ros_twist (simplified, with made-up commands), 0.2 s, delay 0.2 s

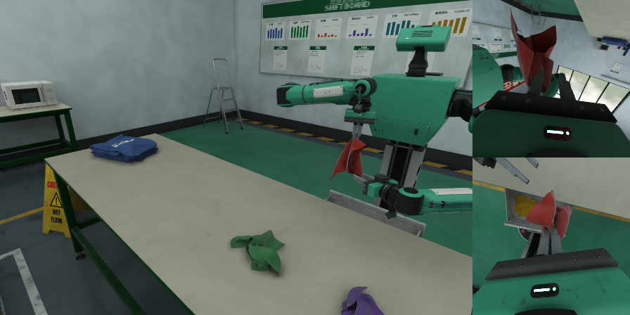R 444 -83 1115, -1 0 -100, 38 -92 0, 3. L 543 -5 998, -47 -88 -5, 88 -47 -1, 31. Base. Camera 1563 297 1459, -67 -64 -37, -69 72 0

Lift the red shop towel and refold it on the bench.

right_twist: {linear: {x: 0.001, y: -0.002, z: -0.001}, angular: {x: 0.00, y: 0.00, z: 0.00}}
right_gripper: {position: 0.005}
left_twist: {linear: {x: 0.000, y: -0.076, z: 0.014}, angular: {x: 0.04, y: 0.01, z: -0.53}}
left_gripper: {position: 0.024}
cmd_vel: {linear: {x: 0.000, y: 0.000}, angular: {z: 0.00}}
